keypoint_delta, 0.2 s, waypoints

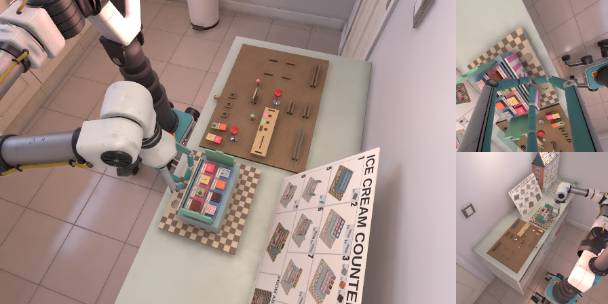R -144 680 288, 15 99 -5, -20 8 98, 12, tips 0 -12 199, 11 7 200, -11 6 199. Base. Camera 1615, -3 88 48, 100 4 0

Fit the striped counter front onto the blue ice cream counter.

R507500498502500495500500504t500500500i500500500m500500500 B500500500
